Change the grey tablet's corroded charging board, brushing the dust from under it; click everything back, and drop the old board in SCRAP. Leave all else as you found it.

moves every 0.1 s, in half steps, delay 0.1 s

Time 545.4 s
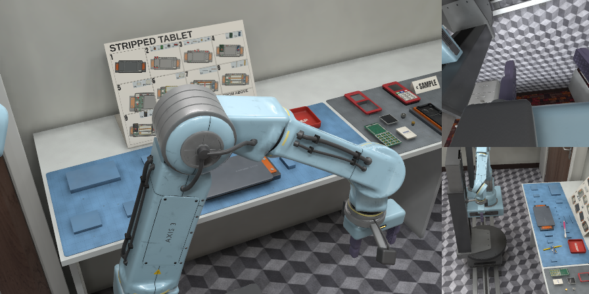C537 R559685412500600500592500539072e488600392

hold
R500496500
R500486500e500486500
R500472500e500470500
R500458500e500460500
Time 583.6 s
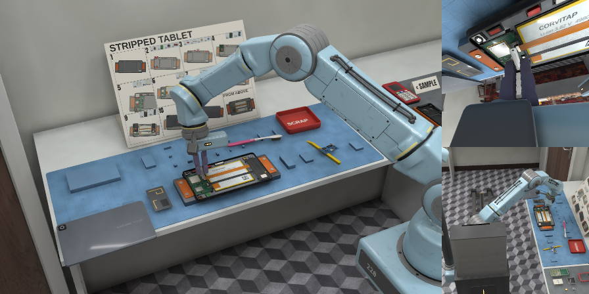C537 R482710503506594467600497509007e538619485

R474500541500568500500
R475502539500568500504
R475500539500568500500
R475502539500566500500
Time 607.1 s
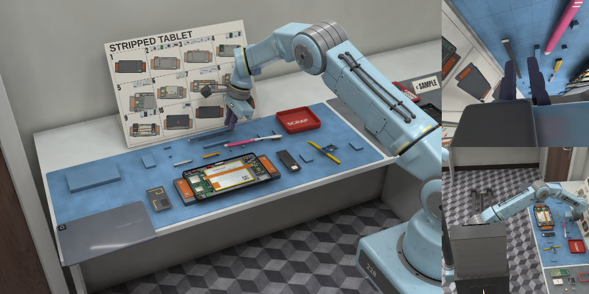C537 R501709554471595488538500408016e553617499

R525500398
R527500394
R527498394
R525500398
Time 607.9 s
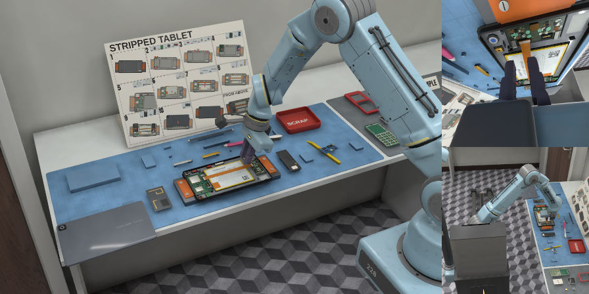C537 R511712516471595488538500408016e557598485

R500504500
hold
hold
R500502500
R500506500
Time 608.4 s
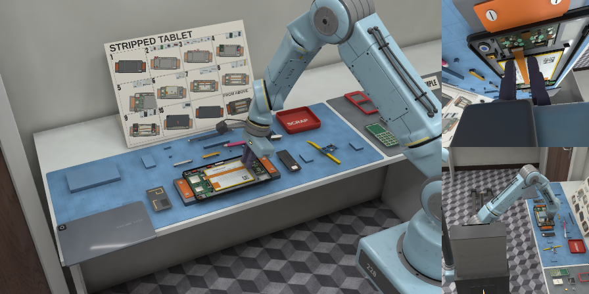C537 R511714515471595488538500408016e557599486

R500508500
R500506500
R501504498
R501504498
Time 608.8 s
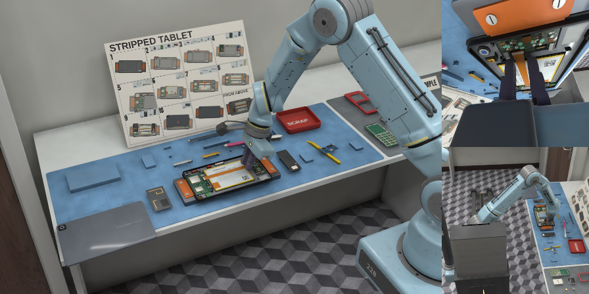C537 R511715515471595488538500408016e556600487

hold
hold
R501500498500500500493
hold
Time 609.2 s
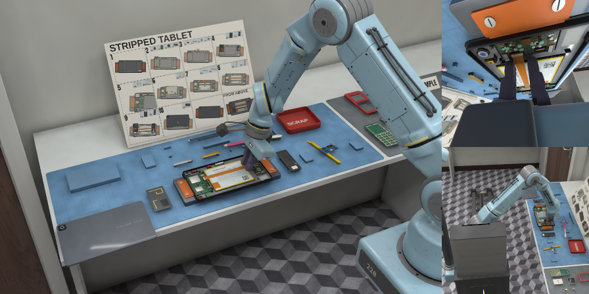C537 R511715515471595488538500408016e556600487

hold
R500500500
hold
R500500500500500500497
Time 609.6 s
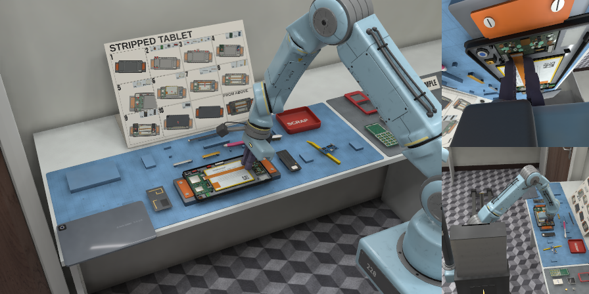C537 R511715515471595488539500408011e556600487

R500500500500500500497
R500500500500500500497
R500500500500500500497
R500500500500500500497
R500496500500500500497
R500490500500500500497
R500474504
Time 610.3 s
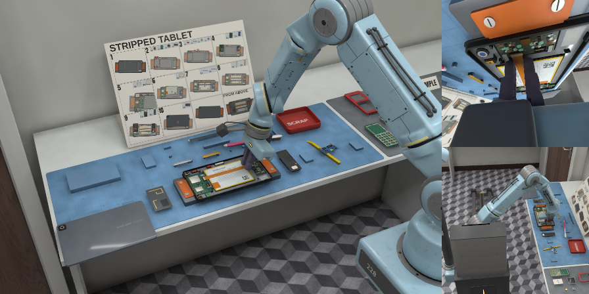C537 R511715515471595488539500408011e556600487

R498464517
R497472553500498500500e508504511
R497488591500498500497e505530537
R497498609500498500497
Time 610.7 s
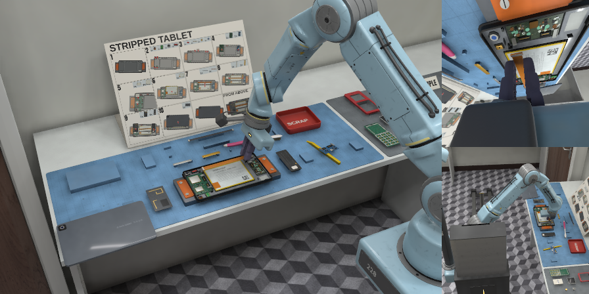C537 R511709523471595488539500408011e558600488

R496500611500498500497
R497504609500496500500
R496512606
R497532571502498501497
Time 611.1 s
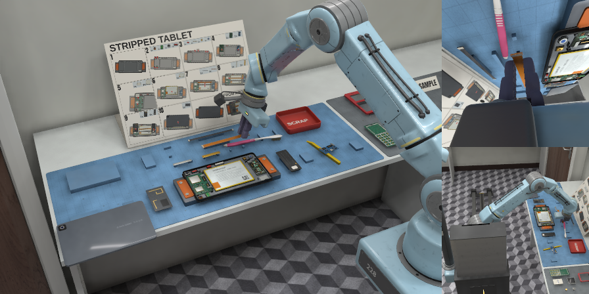C537 R510709544472595487541499409011e557610497

R497546532502500501497
R498536508
R499516502
hold
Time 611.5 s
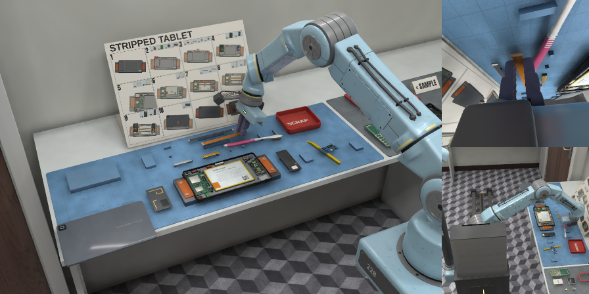C537 R509716554472595487542500409011e556621503

hold
hold
R501504498
R498508499
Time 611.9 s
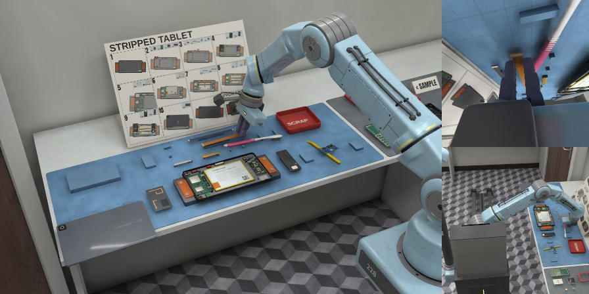C537 R509717554472595487542500409011e556621503

R498506499
R500502500500500500510
R500502500500500500505
R500502500
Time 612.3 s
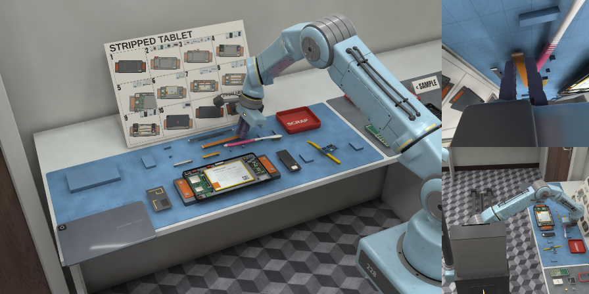C537 R509718554472595487541500409018e555621503

hold
hold
hold
R500486500
R500470496
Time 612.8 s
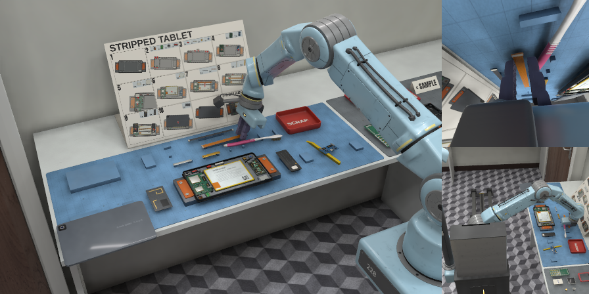C537 R509718554472595487541500409016e555622504

R507458470503500495500
R517458439505502487500
R524470408509502480500e481422424
R528490392510502476500e474430416
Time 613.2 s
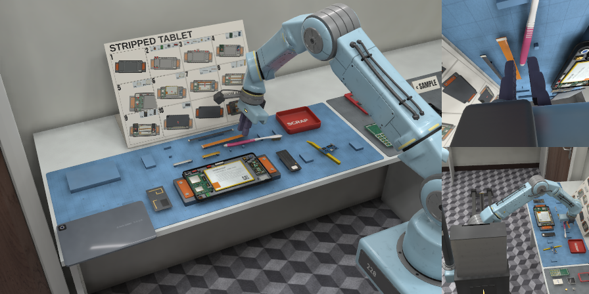C537 R512710545478597490541500409016e554608492

R531498385511502474500
R530502387510504473500
R524518411509504480500
R517534443505502487500
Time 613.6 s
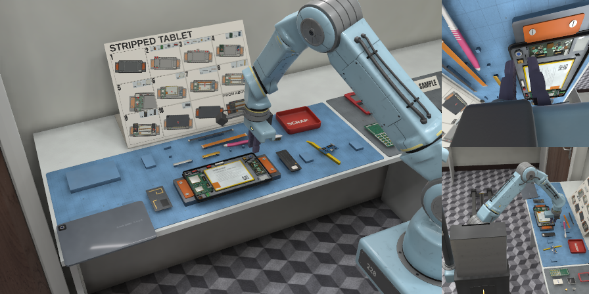C537 R518710521495600498539500408016e546598474

R510528472502500492500
R503512490
hold
hold
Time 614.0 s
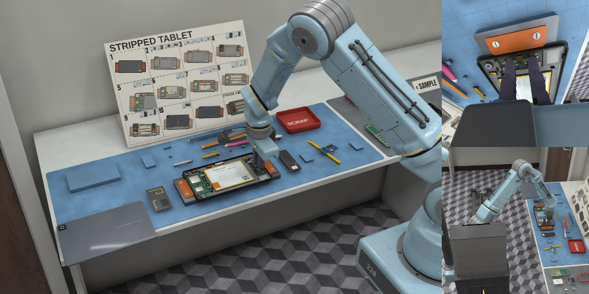C537 R520714515500600500539500408016e544599472

R498500499
hold
hold
hold
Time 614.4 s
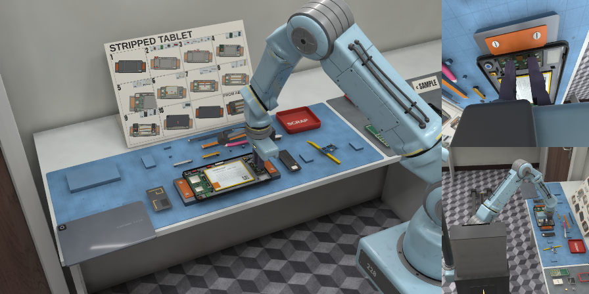C537 R520714515500600500539500408016e544599472

R500504500
R500508500
R500508500
R500506500
R500504500
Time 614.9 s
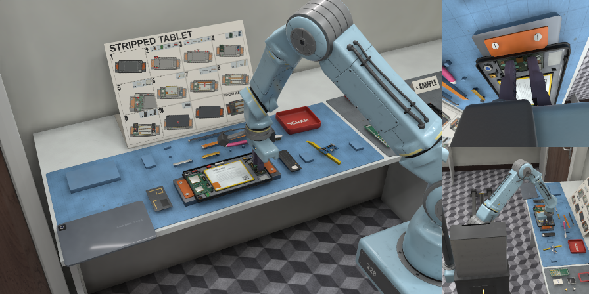C537 R520716515500600500539500408016e543600472

R501504498
R502502496
hold
R502502496
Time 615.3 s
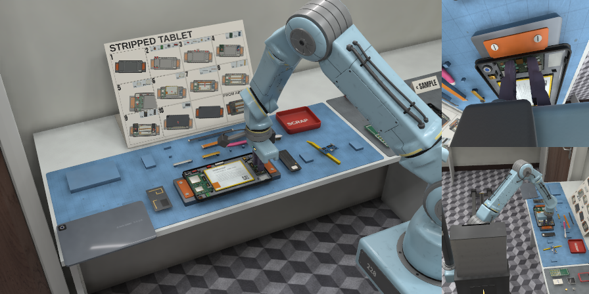C537 R520716515500600500539500408016e543600472

R501502498500500500491
hold
hold
hold
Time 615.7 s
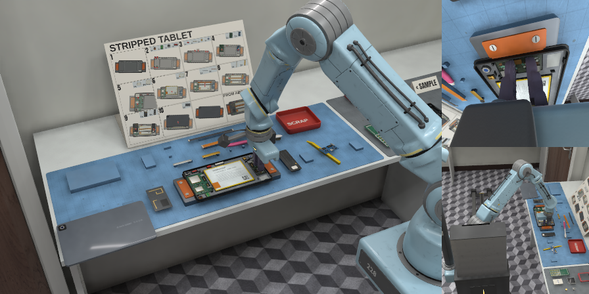C537 R520716515500600500539500408009e543600472

hold
hold
R500502500500500500497
hold
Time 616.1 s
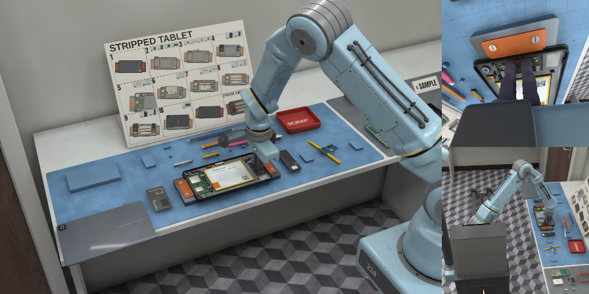C537 R520716515500600500539500408008e543600472

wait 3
R500498500
R500494500
R500478500
R507464504
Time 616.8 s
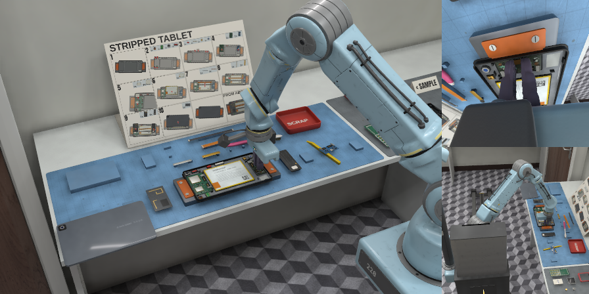C537 R520714515500600500539500408008e544599471

R541470517
R579482530
R600490537
R604498539e562482546
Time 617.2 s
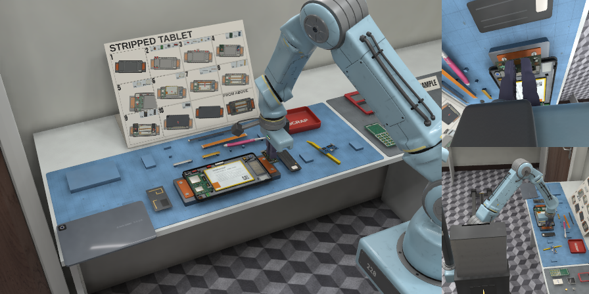C537 R535709521500600500539500408008e553594475

R606502540e565488548
R600508537
R567528524
R532546512
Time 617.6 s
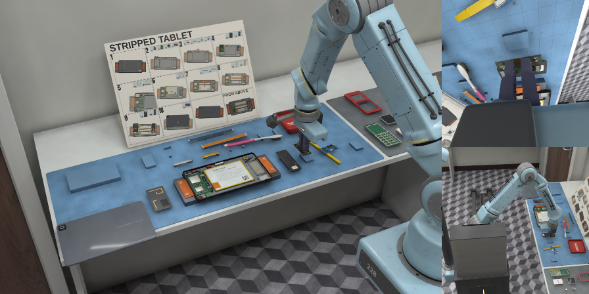C537 R554712528499600500539500408008e564593485

R509538505
R504516502
hold
hold
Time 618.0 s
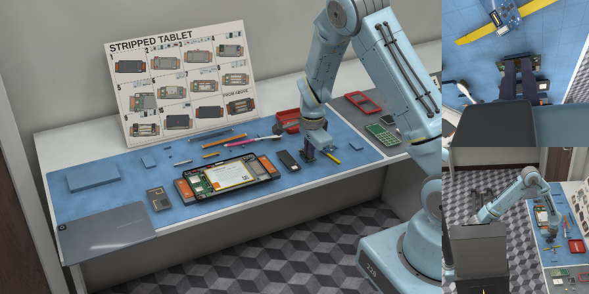C537 R556717529500600500539500408008e564596489

R498504499
R498508499
R500508500
R500504500500500500508
hold
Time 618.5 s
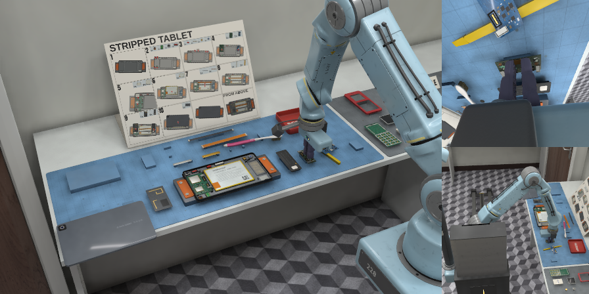C537 R556718529500600500539500408008e564597489

hold
hold
hold
R500502500
hold
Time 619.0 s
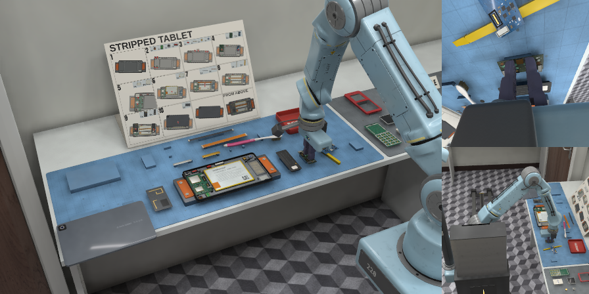C537 R555718529500600500539500408016e564597490

hold
R500494500
R499482502500496500510
R494468506500480500500
R490464511499460502500
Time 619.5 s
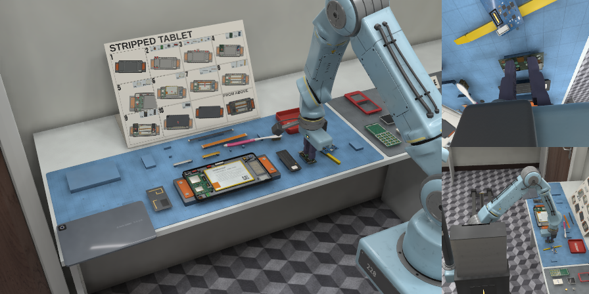C537 R555716529500600500542500409019e565595488

R486474513499446502500
R485488515499438502500
R484496514498432499500
R485500515498432499500
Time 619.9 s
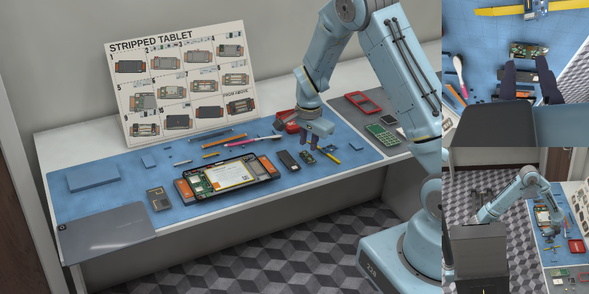C537 R552711532499600499576500435026e569593489

R484500514499434502500
R485500515499434502500
R485500515499434502500
R484500514497434501500e520510522
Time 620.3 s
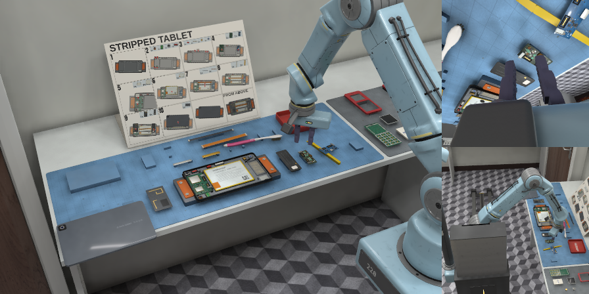C537 R549711535499600498598500481026e572595493

R484500514498432499500e517512523
R484502514500432500500
R484502514500434500500
R485500515498434499500
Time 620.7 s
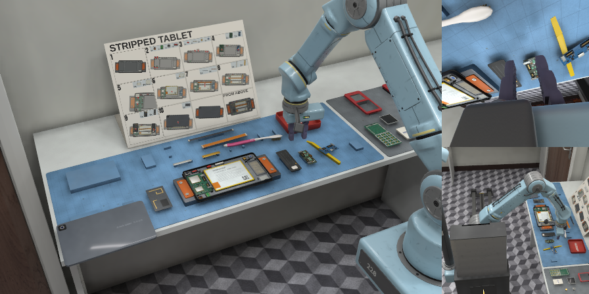C537 R546711538500600497597500526026e575597497

R485500515498432499500
R485500515500434500500
R484500514500434500500
R484500514499434497500
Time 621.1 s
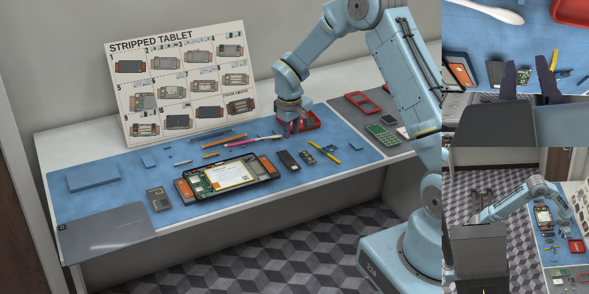C537 R542711541503600497572500570026e577600500

R484500514499434497500
R484500514500432500500
R485502515500432500500
R485506515499434497500
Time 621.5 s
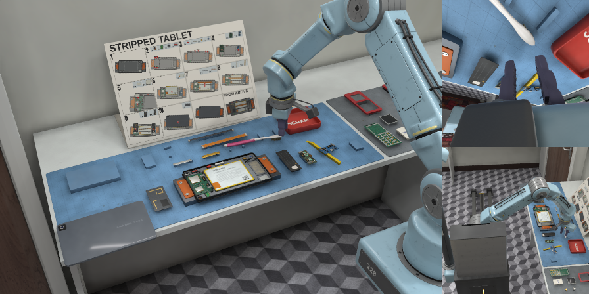C537 R539711544505600499528500596026e577603503

R486512513499442497500
R488518510500454500500e506522519
R494514506500474500500
R499508502500492500500
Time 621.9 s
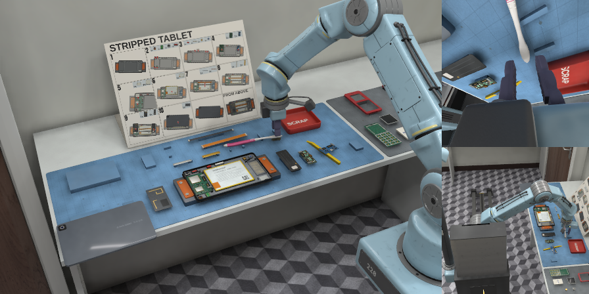C537 R536713547506600501484500599026e578608507

hold
hold
hold
R500510504
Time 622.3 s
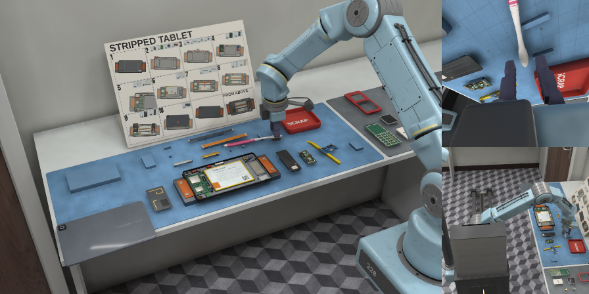C537 R536714547506600501481500598026e578609508

R499520506
R499522506500502500500
R501514503
R501506503
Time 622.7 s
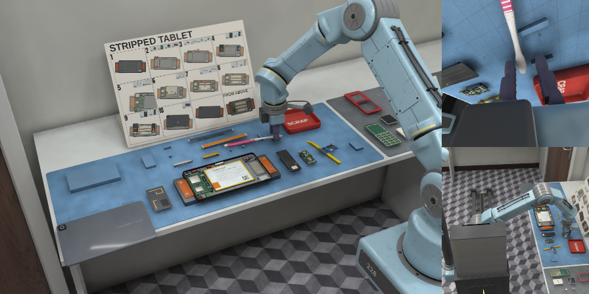C537 R535718548506600501482500598026e577611509

R499502502
R499500502
R499500502500500500474
hold
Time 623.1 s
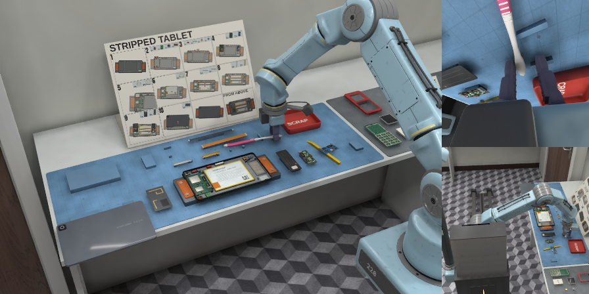C537 R535718549506600501482500598026e577612509

hold
hold
hold
hold
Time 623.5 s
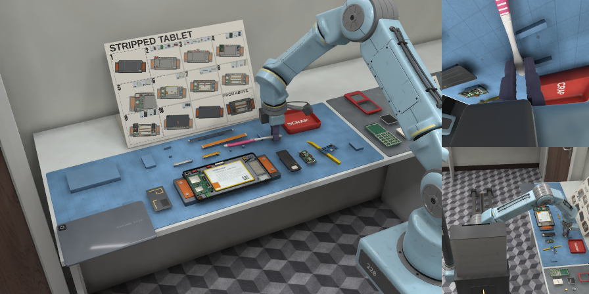C537 R535718549506600501482500598011e577612509

hold
hold
R500486500
R500470500
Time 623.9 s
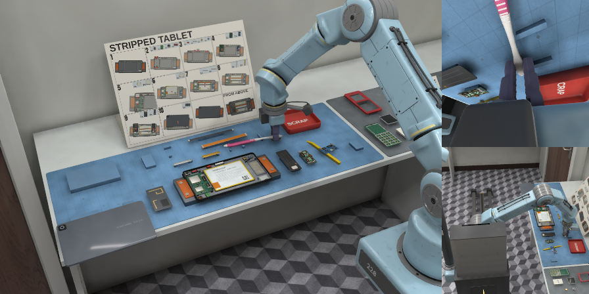C537 R535718549506600501482500598010e577612509

R498456495500506500500
R493454487500516500500
R481466472500534500500
R474486459500552500500
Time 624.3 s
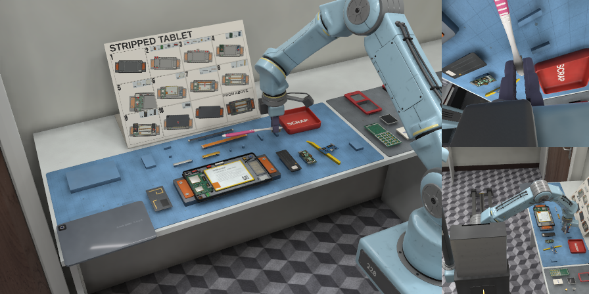C537 R534709547506600501491500600010e578606506

R469496452500560500500
R469498452500560500500
R469500452500560500500
R469502452500560500500
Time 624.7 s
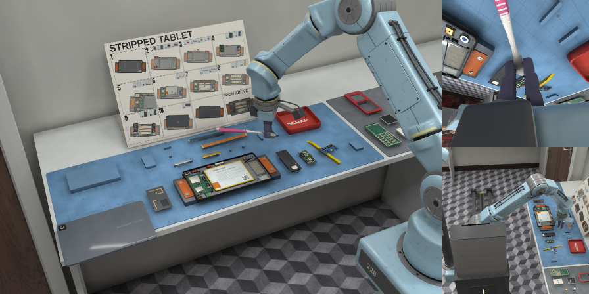C537 R528708536506600498535500594010e571602499

R471500453500560500500e474490473
R471500453500562500500e476490473
R471500453500560500500
R471502453500558500500
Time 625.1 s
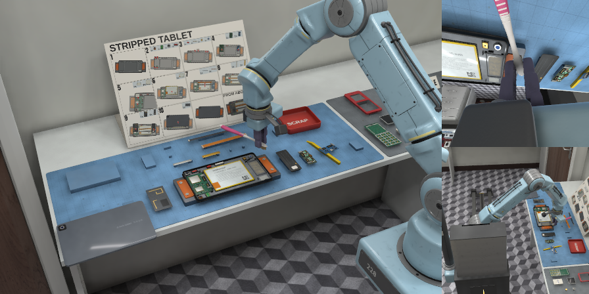C537 R521708526504600496573500568010e565600493

R474510459500550500500
R482520470500538500500
R491518484499522502500
R497508494
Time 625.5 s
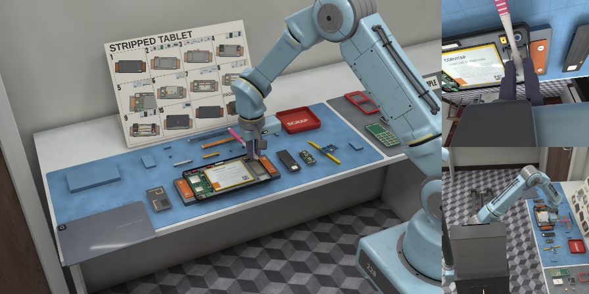C537 R516711518502600495592500540010e558599487

hold
hold
R499506502
R501514503
